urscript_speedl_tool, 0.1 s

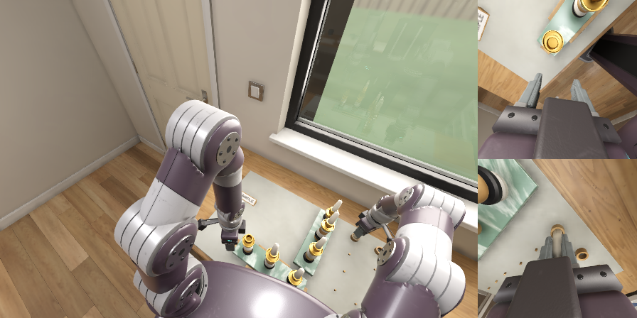R 520 833 331, 0 100 0, 93 0 36, 18. L -27 684 255, -1 100 0, -6 0 -100, 60. Base. Camera 903, 0 74 68, 100 0 0

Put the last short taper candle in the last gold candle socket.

speedl(in_tool([0.000, 0.002, -0.118, 0.00, 0.00, 0.00]), a=5) # right
rq_move(251) # right
speedl(in_tool([-0.048, 0.001, -0.069, -0.01, -0.01, -0.35]), a=5) # left
rq_move(93) # left
set_base([0.000, 0.000, 0.00])
